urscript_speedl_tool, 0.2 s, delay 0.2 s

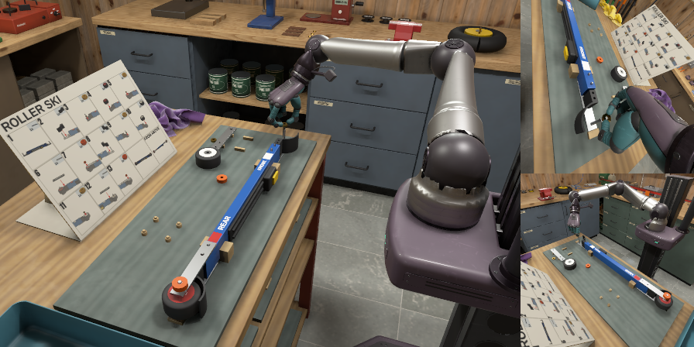R 72 593 1144, 0 100 0, -88 0 -47, 5, tips 19 32 107, 18 60 108, 6 45 63, -10 43 56, -22 41 51. Base. Camera 676, 0 55 83, 100 -1 0

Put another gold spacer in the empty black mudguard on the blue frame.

speedl(in_tool([-0.001, 0.000, 0.093, 0.00, 0.00, 0.00]), a=5)
rq_move(255)
set_thumb([0.000, 0.000, 0.000])
set_index([0.000, 0.000, 0.000])
set_middle([0.000, 0.000, 0.000])
set_ring([0.000, 0.000, 0.000])
set_little([0.000, 0.000, 0.000])
set_base([0.000, 0.000, 0.00])
